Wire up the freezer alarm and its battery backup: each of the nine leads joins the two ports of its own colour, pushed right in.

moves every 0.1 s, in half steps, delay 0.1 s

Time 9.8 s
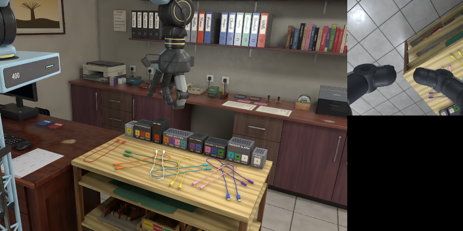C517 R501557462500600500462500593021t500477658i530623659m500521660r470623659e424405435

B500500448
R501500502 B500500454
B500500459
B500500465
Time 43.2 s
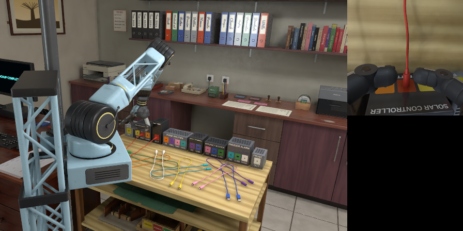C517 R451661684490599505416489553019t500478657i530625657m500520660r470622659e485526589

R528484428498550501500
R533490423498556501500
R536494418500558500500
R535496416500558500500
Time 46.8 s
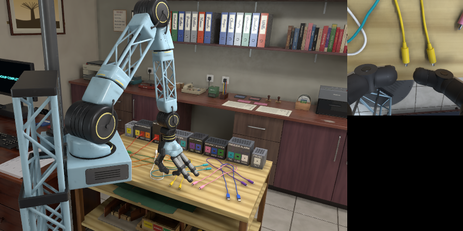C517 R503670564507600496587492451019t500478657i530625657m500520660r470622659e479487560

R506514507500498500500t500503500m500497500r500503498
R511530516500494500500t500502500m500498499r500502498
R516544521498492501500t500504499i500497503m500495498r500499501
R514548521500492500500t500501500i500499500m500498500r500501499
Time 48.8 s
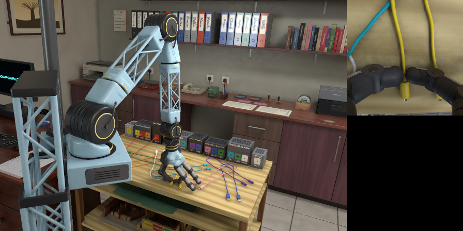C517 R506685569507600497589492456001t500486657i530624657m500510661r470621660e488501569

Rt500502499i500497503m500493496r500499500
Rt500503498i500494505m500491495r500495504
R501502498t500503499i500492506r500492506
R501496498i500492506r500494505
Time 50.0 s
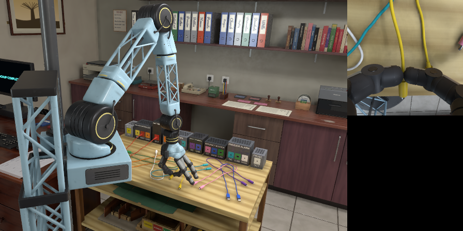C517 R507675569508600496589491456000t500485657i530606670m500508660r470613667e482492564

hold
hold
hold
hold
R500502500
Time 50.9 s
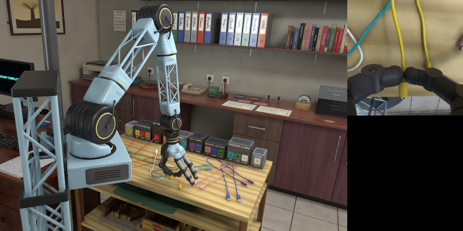C517 R507675569508600496589491456000t500485657i530605670m500508660r470613667e482492564

R490466524500484500500
R485450535500472500500
R483440544500464500500i500501500m500495497r500501499
R479428551498456501500e444450463
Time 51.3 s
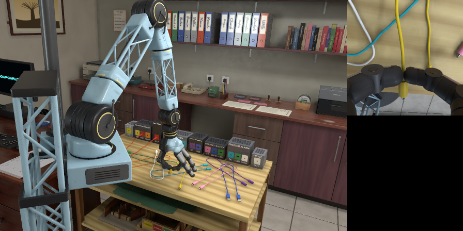C517 R504666576508600498596492473000t500485657i530606670m500508660r470613667e473485561

R476420556498448499500i500501500r500502498
R475414561499444498500
R478410564500442500500i500501499
R484406562501442502500
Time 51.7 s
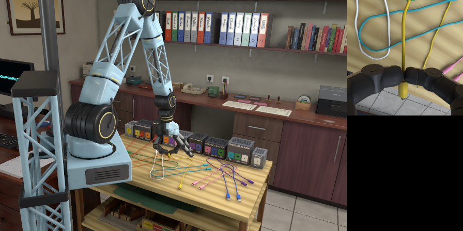C517 R499649588509600501599491512000t500485657i530607670m500508660r470610669e462474550

R489404559501442502500
R496400555500442500500
R502398551500442500500
R508398545498442501500
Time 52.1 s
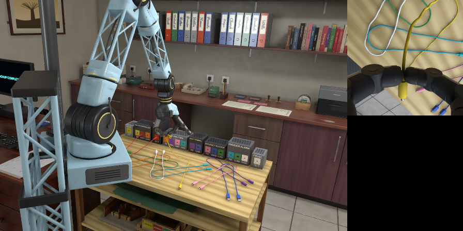C517 R498628600508600505585490551000t500485657i530607669m500508660r470609669e460466535

R515398541499442502500
R521396540501444502500
R525394539501444502500
R527396536500442500500
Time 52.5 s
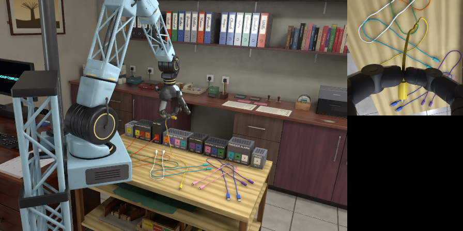C517 R502607609505600507558491581000t500485657i530607669m500508660r470609669e459462524

R527396538500442500500
R527396536500442500500t500503499
R527396536500442500500i500498501m500495497r500505497
R527396536500442500500t500504499i500495503m500494497r500503498
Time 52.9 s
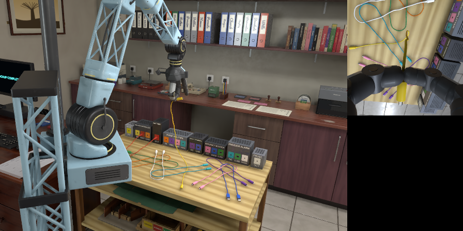C517 R507585616502600509519491598000t500486657i530607669m500507660r470610669e459461519

R527396538500442500500t500504498i500494504m500493496r500501499
R525396539498442501500t500505498i500494504r500498501
R527396536498442501500i500493504m500492496r500497502
R527398536500442500500r500494504
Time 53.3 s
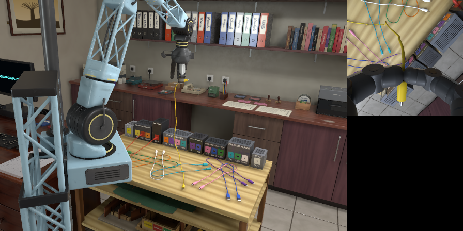C517 R512563624499600508477492597000t500487658i530600674m500507660r470610669e462462519

R527400536500444500500
R524408535500448500500i500497501
R524416533500454500500
R521424530498464501500
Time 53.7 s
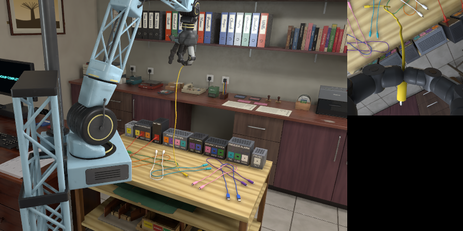C517 R517545630496600508446491584000t500486658i530596676m500507660r470605672e466463522

R518426528498472501500
R516434527500484500500
R515440523500492500500
R513452517
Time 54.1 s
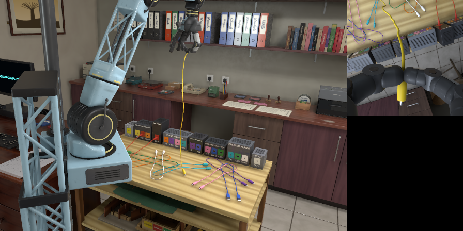C517 R521528636494600507432491573000t500486658i530595676m500507660r470605672e473468528

R510464514
R506482509
R501492502
hold
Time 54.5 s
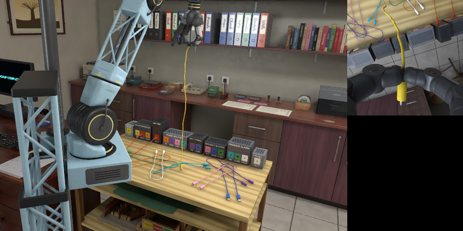C517 R522524638494600506432492573000t500486658i530595676m500507660r470605672e475469531

hold
hold
hold
hold
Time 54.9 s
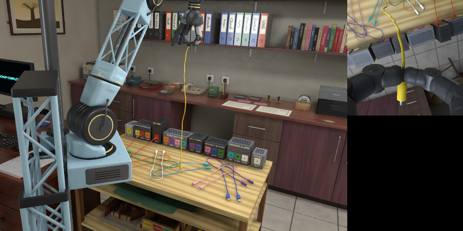C517 R522524638494600506432492573000t500486658i530595676m500507660r470605672e474469531

hold
hold
hold
R508500514500492500500
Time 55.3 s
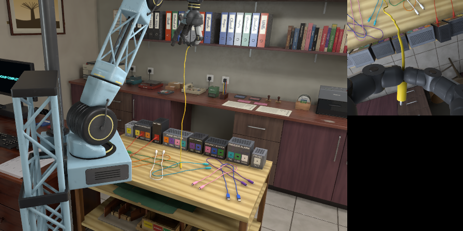C517 R522524638494600506432491573000t500486658i530595676m500507660r470605672e474469531

R518502528500482500500
R526506543500472500500
R530506548500468500500
R528502548500468500500
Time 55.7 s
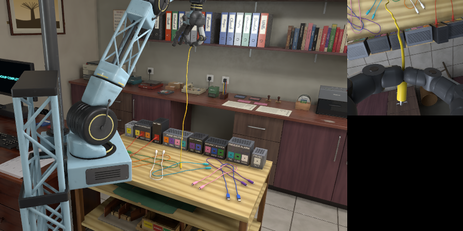C517 R527524646493600505420491560000t500486658i530595676m500507660r470605672e481476540

R527504545500470500500
R521504538500478500500
R516502527500486500500
R508500514
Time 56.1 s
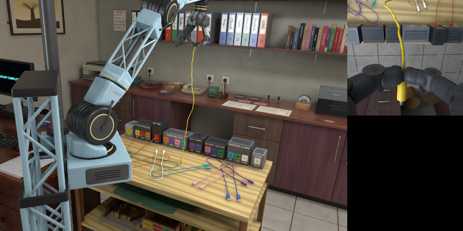C517 R531525654492600504411491546000t500486658i530595676m500507660r470605672e487485551

R504500505
hold
hold
hold
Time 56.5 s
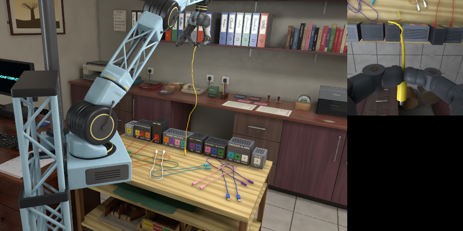C517 R532525654492600504411491545000t500486658i530595676m500507660r470605672e488486552

hold
hold
hold
hold
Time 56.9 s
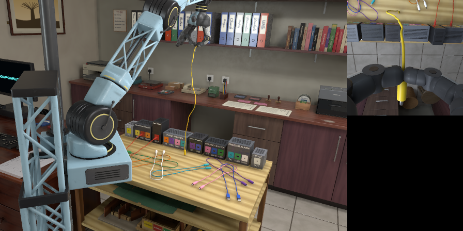C517 R532525654492600504411491545000t500486658i530595676m500507660r470605672e488486552

hold
hold
hold
hold
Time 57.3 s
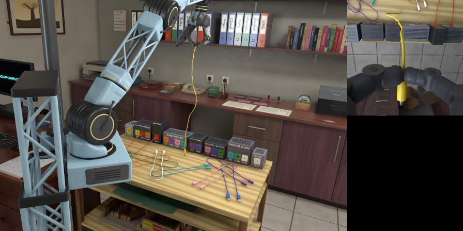C517 R532525654492600504411491545000t500486658i530595676m500507660r470605672e488486552

hold
hold
R498500499
R481500499
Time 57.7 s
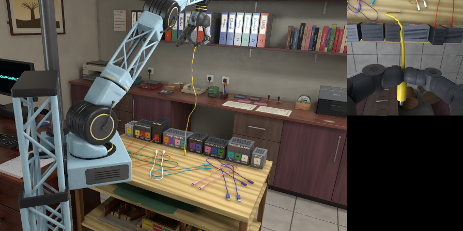C517 R532525654492600504411491545000t500486658i530595676m500507660r470605672e487486551

R462502498
R443502482
R435506460
R431508436502500499500
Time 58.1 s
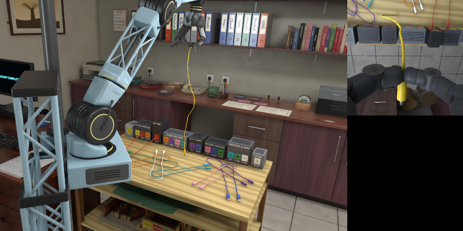C517 R522526651492600504411491545000t500486658i530595676m500507660r470605672e482478544

R429510422
R429512416
R431512413501498502500
R433512413
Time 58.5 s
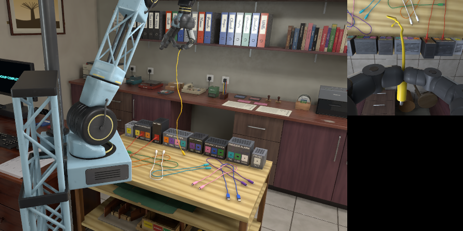C517 R509529637493600505411491545000t500486658i530595676m500507660r470605672e472467529

R431512413
R428520418
R424530427
R424548450500498500500
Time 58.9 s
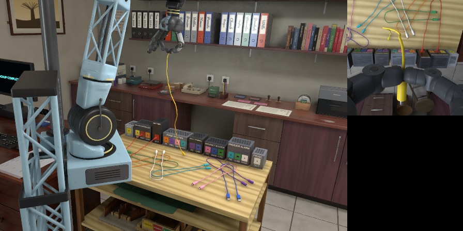C517 R492533618492600505411491544000t500486658i530595676m500507660r470605672e451457508

R427566476
R436580509
R447586533
R454588550
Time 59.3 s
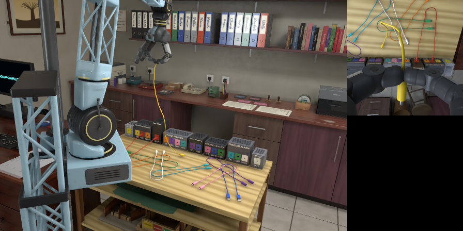C517 R478549617493600505410491544000t500486658i530595676m500507660r470605672e447456506

R457586555501498502500
R460586557
R460586559
R460586559
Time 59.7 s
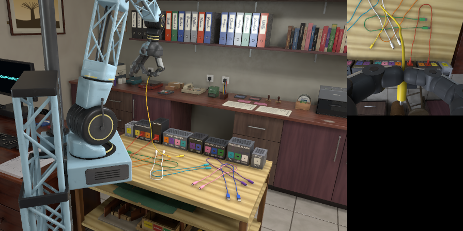C517 R471565627492600504410491543000t500486658i530595676m500507660r470605672e453459515

R460584559504500499500
R460586559
R460586559
R463586560502498501500
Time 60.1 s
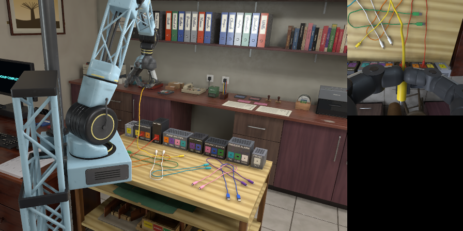C517 R461585641492600505410491543000t500486658i530595676m500507660r470605672e463466533

R463584560
R462584558
R460586559
R461586561504498499500
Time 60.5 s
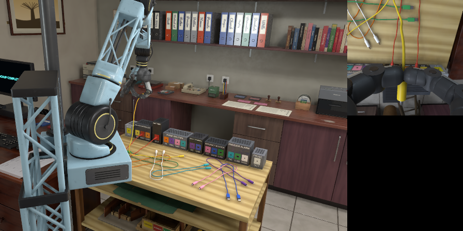C517 R453603653492600505410490542000t500486658i530595676m500507660r470605672e467475550

R461586561e493550579
R462586558
R460586559
R463586560
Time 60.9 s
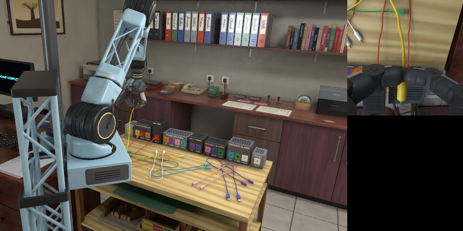C517 R444621665492599506409490541000t500486658i530595676m500507660r470605672e465487566

R463586560
R463586560504498499500
R461586561
R462586558
